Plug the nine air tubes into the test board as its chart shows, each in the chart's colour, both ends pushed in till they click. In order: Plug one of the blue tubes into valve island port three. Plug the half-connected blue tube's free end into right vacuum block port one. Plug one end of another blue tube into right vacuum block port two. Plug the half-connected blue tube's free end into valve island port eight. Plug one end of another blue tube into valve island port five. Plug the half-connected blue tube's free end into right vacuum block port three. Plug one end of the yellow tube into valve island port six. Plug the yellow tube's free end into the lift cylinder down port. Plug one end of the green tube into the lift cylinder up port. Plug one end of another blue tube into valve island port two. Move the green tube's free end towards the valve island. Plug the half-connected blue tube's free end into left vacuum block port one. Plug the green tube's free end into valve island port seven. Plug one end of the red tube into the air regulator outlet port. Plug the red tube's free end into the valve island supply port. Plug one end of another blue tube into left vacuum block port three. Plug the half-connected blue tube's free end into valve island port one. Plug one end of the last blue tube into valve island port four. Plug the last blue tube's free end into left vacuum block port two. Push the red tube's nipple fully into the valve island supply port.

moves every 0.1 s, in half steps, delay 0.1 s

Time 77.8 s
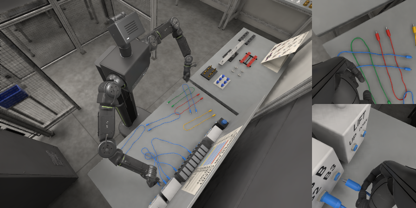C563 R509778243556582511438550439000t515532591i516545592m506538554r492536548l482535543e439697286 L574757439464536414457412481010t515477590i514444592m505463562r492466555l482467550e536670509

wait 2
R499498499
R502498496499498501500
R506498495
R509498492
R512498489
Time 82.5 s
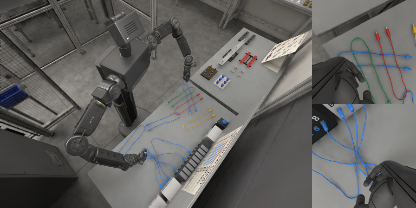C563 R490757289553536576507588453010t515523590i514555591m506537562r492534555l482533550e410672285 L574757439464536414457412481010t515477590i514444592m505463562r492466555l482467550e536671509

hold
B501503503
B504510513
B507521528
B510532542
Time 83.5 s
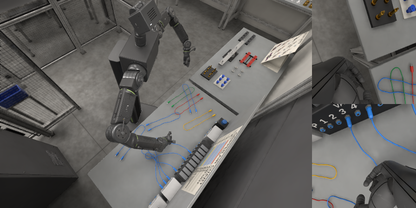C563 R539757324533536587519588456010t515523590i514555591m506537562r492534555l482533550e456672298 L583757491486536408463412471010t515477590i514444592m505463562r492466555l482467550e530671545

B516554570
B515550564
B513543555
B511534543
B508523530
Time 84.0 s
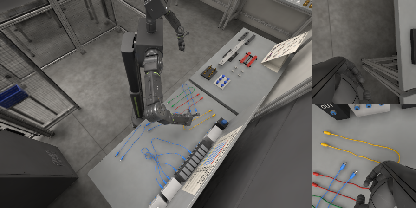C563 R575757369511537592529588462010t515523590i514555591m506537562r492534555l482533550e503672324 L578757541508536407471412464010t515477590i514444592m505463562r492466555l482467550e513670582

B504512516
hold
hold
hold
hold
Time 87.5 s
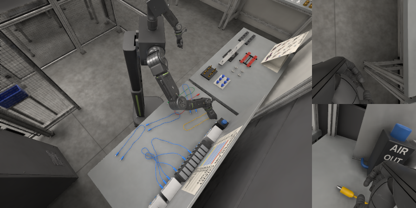C563 R632783368531593517548500412010t515523590i514555591m506537562r492534555l482533550e542709359 L576757548512536408472412462010t515477590i514444592m505463562r492466555l482467550e508670589

R501508501t500501500
R506524503500504500500t500503499i500497499
R508536503t500502500i500498500
R508540503499504499500t500501500
R506538503t500504499i500496499m500500499r500500499l501500499
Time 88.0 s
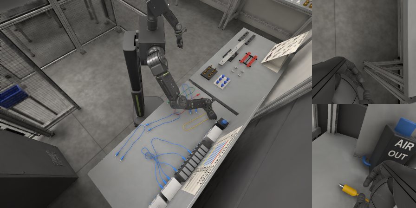C563 R633787368531593517547500411007t515525590i515553591m506537562r492534555l482533550e543710361 L576757548512536408472412462010t515477590i514444592m505463562r492466555l482467550e508670589

R501532501500502500500t500499500i500499500m500500501r500500501l501500500
R499524499t500502499i500497499m499500500r500500499
Rt500500501i500501501m500500501r500500501
Rt500501500i500498500r499500500
Rt500503499i501496499m500500498r500500498l500500498
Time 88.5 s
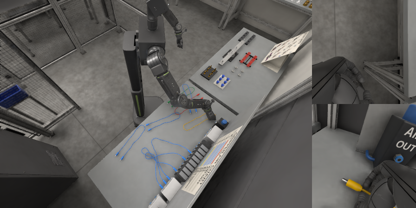C563 R634792369532593516546500411004t515527589i515551591m505537562r492534555l483533550e545713366 L576757548512536408472412462010t515477590i514444592m505463562r492466555l482467550e508670589

Rt500505498i501495498m500500497
Rt500503499i500498499
Rt500505499i500496499m500500497r500500498l500500498
R497502500t500505499i501495499r500500498
R497494500m500500497r500500498l500500498
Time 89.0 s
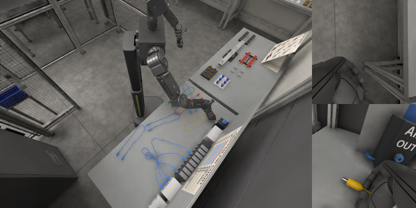C563 R634792369532593516546500411000t515532588i516546589m505537558r492534552l482533547e545713367 L576757548512536408472412462010t515477590i514444592m505463562r492466555l482467550e508670589

R497482500t500505499i501495499r500500498l500501498
R499458499t500504499m500500497r500500498
R499434499t500502500i500498500r500500498l500501498
R497414497r500501498e490464453
R497404497t500503499i500497499m500501499e491458451
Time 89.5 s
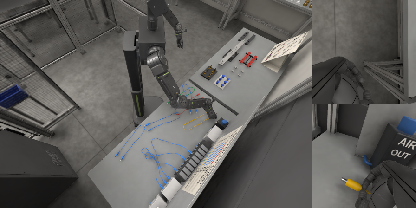C563 R634785369532593516545500411000t515532589i516545591m505537555r492534549l482534544e544712363 L576757548512536407472412462010t515477590i514444592m505463562r492466555l482467550e508670589

R496418498t500505498i500496498m500501499e493464460
R497448500i500495498m500501499r499501499e498478477
Rt500506497i501494497
Rt500505498m500500499l500501499
Rt500503499i500497499r500501499
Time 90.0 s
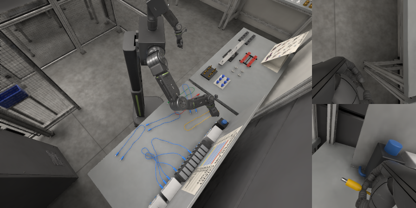C563 R633773369532593516545500411000t515532590i516545591m505538553r491535548l482535543e542706356 L576757548512536408472412462010t515477590i514444592m505463562r492466555l482467550e508671589

R499496499m500500501r500501500l501500500
R493494495501502499500
R467478473506514500500r500500501l500499501
R436462450510526505500
R410458428514536506500
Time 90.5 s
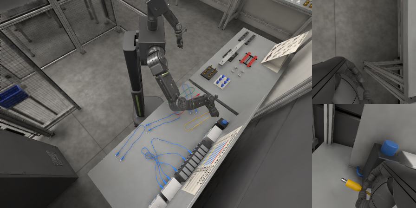C563 R631771367532593516542501409000t515532590i516545591m505538554r491536548l482535543e541705355 L576757548512536407472412462010t515477590i514444592m505463562r492466555l482467550e508670589

R394464415515540508500t500505498i501496498
R386476409517542506500i501495497
R384484408517542506500t500506497i501494497m500500499r500500499e429432440
R384490408517542506500t501507496i501493496l501501499e433424444
R386494407518542505500t501508496r500501499
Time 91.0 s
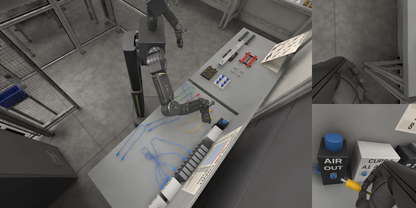C563 R610765350533593517515513402000t515532590i516545591m506538553r491536548l481534544e527695342 L576757548512536408472412462010t515477590i514444592m505463562r492466555l482467550e508670589

R384498405517542504500i502492496
R383500404518542502500
R383502404518542502500
R383504404517542501500t501509495i501492495
R386506404517542501500
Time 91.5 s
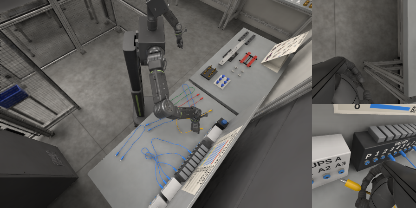C563 R587766331537591519486525404000t515532590i517544592m506538553r492536547l482535543e515678333 L576757548512536408472412462010t515477590i514444592m505463562r492466555l482467550e508671589

R386508404516542499500
R387510402517542498500
R387512402516542497500
R389514401517542495500t501508496i502493496
R392516401516542494500t501509495i502492495
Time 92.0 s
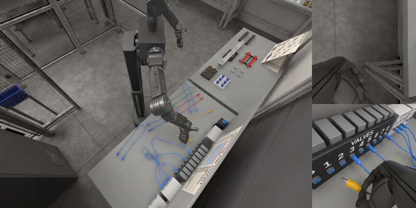C563 R564768311544588517460537416000t515532590i516544592m506538553r492536547l482535543e510663331 L576757548512536408472412462010t515477590i514444592m505463562r492466555l482467550e508671589

R397522399516542494500
R405526398513542494500
R426530400510538493500
R449532408509532495500
R481530423506522495500
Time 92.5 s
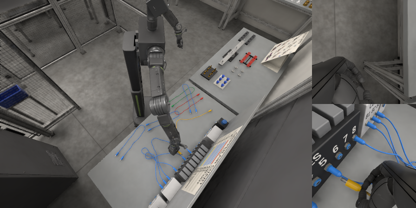C563 R546773290553584513440547435000t515532590i516544592m506538553r492536547l482535543e509662331 L576757548512536408472412462010t515477590i514444592m505463562r492466555l482467550e508671589

R504526442
R512516465
R508508485
Rt501508496i501493496
Rt501505498i501496498
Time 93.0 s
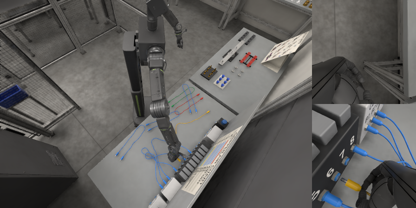C563 R546778281555583511437550441000t515532590i516544592m506538553r492536547l482535543e510673332 L576757548512536408472412462010t515477590i514444592m505463562r492466555l482467550e508671589

Rt501504498
Rm500500501r500499501l500499501
R500500500501500501500t500504498
R500500497503500503500
R502500496504498504500m500500501
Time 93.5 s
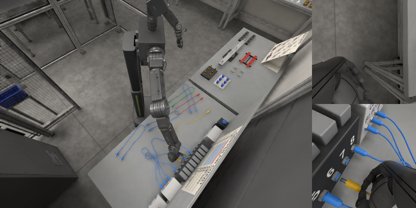C563 R546778281555583511436550441000t515532591i516545592m506538554r492535548l482535544e510673332 L576757548512536408472412462010t515477590i514444592m505463562r492466555l482467550e508671589

R503500494
R506500492504498502500
R509500489
R512498486
R515498487
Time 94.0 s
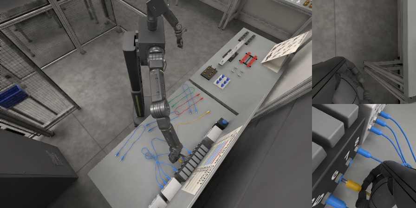C563 R547778279553584514436550441000t515532591i516545592m505538555r492535548l482534544e510676332 L576757548512536408472412462010t515477590i514444592m505463562r492466555l482467550e508671589

R518498484t501505497
R521498481t501506497i501494497m500500499
R519500483t501507496i501493496r500501499
R518498484t502508496i501492495l500501499
Rt504509496i501491495m500500499
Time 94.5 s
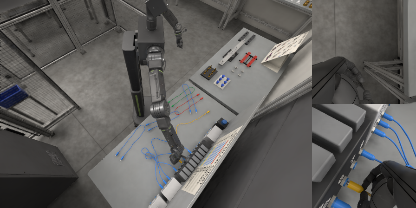C563 R549778277553584514436550441000t511532590i516546592m506538554r492536548l482534544e511680333 L575757548512536407472412462010t515477590i514444592m505463562r492466555l482467550e508671589

Rt505509496
Ri502490494
hold
R506498495t505508496i500490494
R501500499t505504497i501495496m500500502r500499501l500500501
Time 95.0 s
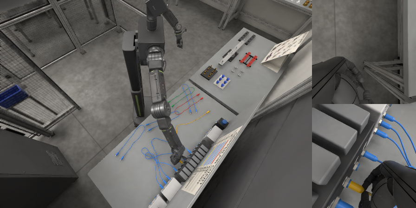C563 R550778276553584514436550442000t510533590i515546592m506538553r492536547l482535543e512681333 L575757548512536408472412462010t515477590i514444592m505463562r492466555l482467550e508671589

R499500501t505496500i500503498m500500504r500498505l501498504
R496498504t504491501i499509499m500499505r500499505
R491496508t504491501i499510500m500499507r500499504l501498505
R482488510t502492501
R477476513499498501500t501497500i500503500m500500504r500500502l500500503
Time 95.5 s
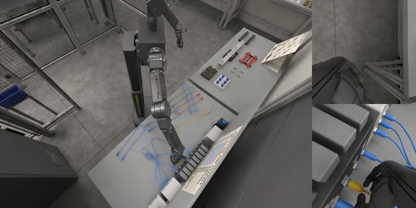C563 R550778277553584514436550441008t514525590i515554591m506536560r492534553l482533548e511679333 L576757548512536408472412462010t515477590i514444592m505463562r492466555l482467550e508671589

R479460524497492503500r500500502
R488448540496486504500t500501500i500499500l500500501
R510444564493476504500r500500501
R533448587491468505500
R554458605488462505500
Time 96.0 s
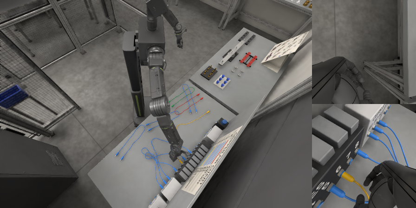C563 R548769284550585515440546434010t515523591i515555591m506537562r492534555l482533550e509666331 L576757548512536408472412462010t515477590i514444592m505463562r492466555l482467550e508671589

R572468613488460505500
R581478616487458504500
R586484613486458502500
R587488611484458501500
R588492609484458501500
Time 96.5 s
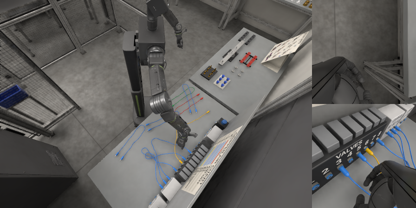C563 R562764307541589520460537416010t515523591i515555591m506537562r492534555l482533550e510657331 L576757548512536408472412462010t515477590i514444592m505463562r492466555l482467550e508671589

R588494609483458499500
R588498609483458499500
R588502609485458498500
R588506609485458498500
R588508609485458495500
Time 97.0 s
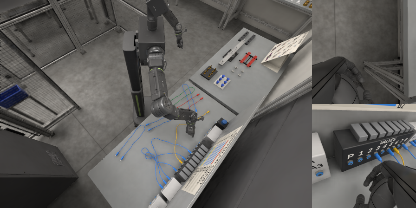C563 R581764329534592520487526404010t515523591i515555591m506537562r492534555l482533550e512668331 L576757548512536408472412462010t515477590i514444592m505463562r492466555l482467550e508671589

R590510608485458495500
R588514606485458495500e539596532
R588518606485460495500e549594539
R588524606485460492500
R587530605485458492500
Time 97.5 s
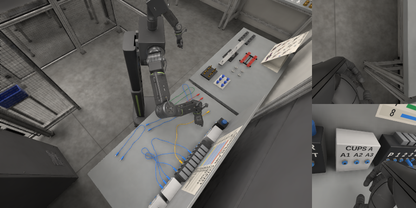C563 R599767351530593520516515402010t515523591i515555591m506537562r492534555l482533550e518688336 L576757548512536408472412462010t515477590i514444592m505463562r492466555l482467550e508671589

R583538603486458491500
R579548599486458491500
R573564590486458488500
R563574578488460489500
R543558553490472492500
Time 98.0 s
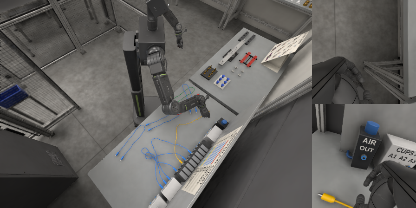C563 R616777371530593519544504411010t515523591i515555591m506537562r492534555l482533550e529705348 L576757548512536408472412462010t515477590i514444592m505463562r492466555l482467550e508671589

R520534528
hold
hold
hold
hold
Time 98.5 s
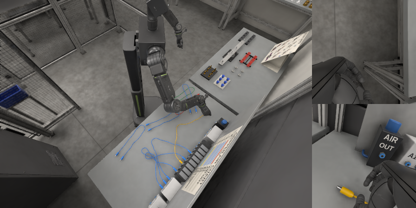C563 R620783376530593519553500415010t515523591i515555591m506537562r492534555l482533550e533711355 L576757548512536408472412462010t515477590i514444592m505463562r492466555l482467550e508671589

hold
R504516502t500502500i500498500
R510532505i500499500e514512522
R510540505501502499500t500504498i501496498m500500498r500500499l500500499
R508538503t500501500i500500501m499500500r500500501l501500500
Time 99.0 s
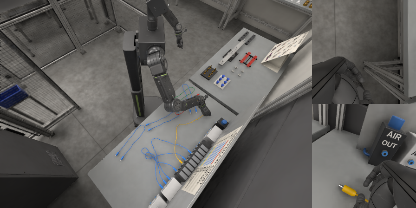C563 R621786376530593519553500415008t515525591i515554591m506537562r492534555l482533550e534712356 L576757548512536408472412462010t515477590i514444592m505463562r492466555l482467550e508671589

R504534502t500502499i500498499m499500500r500499500l500500499
R500528500t500499501i500500501m500500501r500500501l500500501
R499520499t500501500i500498500l499500500
Rt500504499i501495499m500500498r500500498l500500499
Rt499500500i500499500m500500501r499500500l501500500
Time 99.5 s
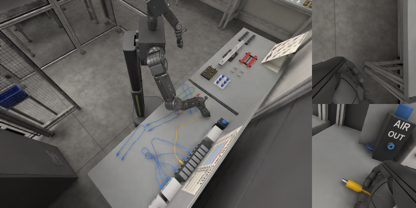C563 R622792377531593519552500414005t515527590i515552591m505536562r492534555l482533550e536715361 L576757548512536408472412462010t515477590i514444592m505463562r492466555l482467550e508670589

Rt500503499i500497499m500500499r500500499l501500499
R499504499t500504499i500497499m500500497r500500498l501500498
Rt500506498i501495498m500500497
Rt500506498i501495498m500500497r500500498l500500498
R497494500t500505499i501495499m500500497r500500498l500500498
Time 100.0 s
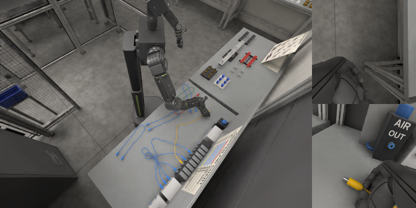C563 R622792377531593519552500414000t516532588i516547589m505536559r492534553l483533548e536715361 L576757548512536408472412462010t515477590i514444592m505463562r492466555l482467550e508671589

R497480500r500500498
R499458499m500500497r500500498l500501498
R499434499t500502500i500498500r500500498
R499416499m500501498r500501498l500501498
R499406499500500500500t500503499e499458460
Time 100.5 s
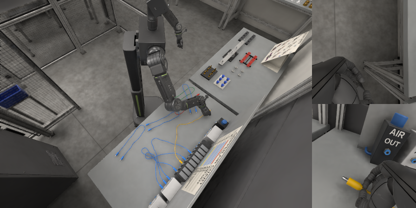C563 R622785377531593519552500414000t515533589i516546590m505536555r492534550l482534545e535713358 L576757548512536407472412462010t515477590i514444592m505463562r492466555l482467550e508670589

R497418500t500504499i500496499m500501499r500501499
R499448499t500505498i501495498r500501499l500501499
R497476500t500506497i501494497
Rt500506497i501495497m500500499r500501499
R499496499t500503499i500497499
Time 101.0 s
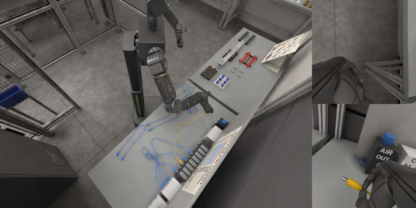C563 R622773377531593519552500414000t515533590i516545591m505538553r492535548l482535543e534707352 L576757548512536408472412462010t515477590i514444592m505463562r492466555l482467550e508671589

Rm500500501
Rr499500500l500500501
Rr499500501
R488486489507508505500
R469462472518520511500
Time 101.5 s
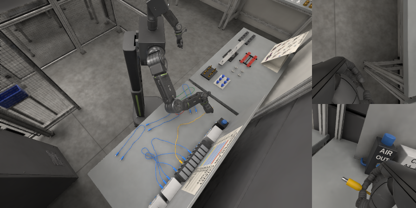C563 R622773377531593519552500414000t515533590i516546591m505538554r491536548l481535544e534707352 L576757548512536408472412462010t515477590i514444592m505463562r492466555l482467550e508670589

R446446449530534516500l501499500
R424444428540542520500t500504498
R408456416546546521500t500505498i501496498
R400468407549548518500t500506497i501495497m500500499r500500499l500500499
R396480406550550517500i501494497l500501499
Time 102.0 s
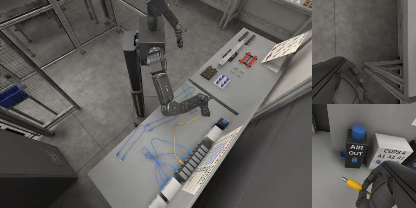C563 R609764365527590533528526407000t515533590i516546591m505538554r491536549l482534544e527698343 L576757548512536407472412462010t515477590i514444592m505463562r492466555l482467550e508670589

R396490406550550514500t501507496i502493496
R396498408549548512500t501508496i502492496r500501499
R400504413548546508500
R408510419545542505500
R419518425540540502500t499509495
